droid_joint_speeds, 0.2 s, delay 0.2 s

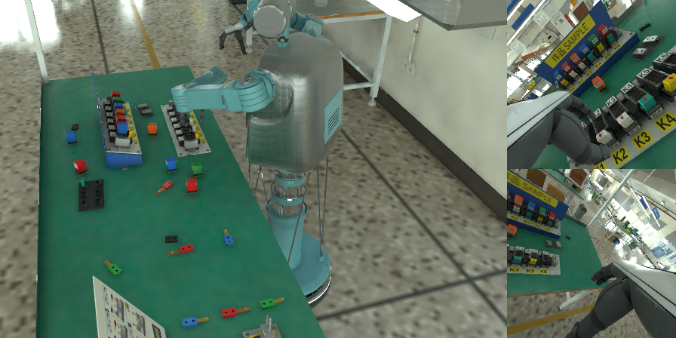R joints 62 74 -36 131 67 -87 49, 442 -320 1076, 0 0 -100, 100 0 0, 96, tips 15 -11 123, 21 104 124, 4 105 125. L joints 77 -2 -96 85 45 -111 134, 457 -1 866, -1 1 -100, -66 -75 -1, 53, tips 16 -13 124, 22 -81 126, 4 -81 125. Torso joints 309. Base. Camera -593 1570 1993, 35 -73 -59, -89 -45 3

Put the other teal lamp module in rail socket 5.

[-0.02, 0.00, -0.01, 0.00, -0.02, 0.02, 0.00, 0.00, 0.000, 0.000, 0.000, 0.000, 0.000, 0.000, 0.000, 0.000, 0.000, 0.94, 0.44, -0.28, 0.82, 0.91, 0.21, 0.34, 0.44, 0.000, 0.000, 0.000, 0.000, 0.000, 0.000, 0.000, 0.000, 0.000, 0.008, 0.000, 0.000, 0.00]
